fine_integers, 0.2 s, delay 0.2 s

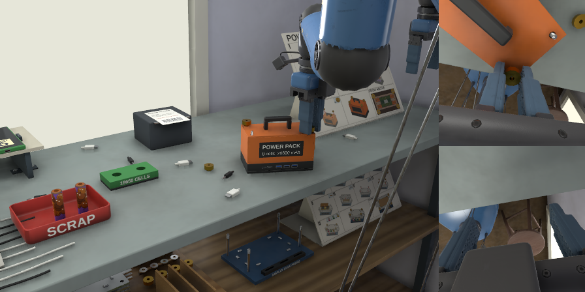R 351 -443 188, 0 0 -100, 0 -100 0, 94. L 359 -22 102, 0 0 -100, 5 -100 0, 21. Base. Camera -272 706 417, 75 -56 -36, -60 -80 0
35125,-44303,18820,31411,11,-3,9400,35859,-2195,10237,-31378,-758,-14,2069,0,0,0

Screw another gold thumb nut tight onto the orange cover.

35115,-44295,18826,31409,11,2,9400,35875,-2209,10214,-30523,7285,0,1157,9,-11,-1
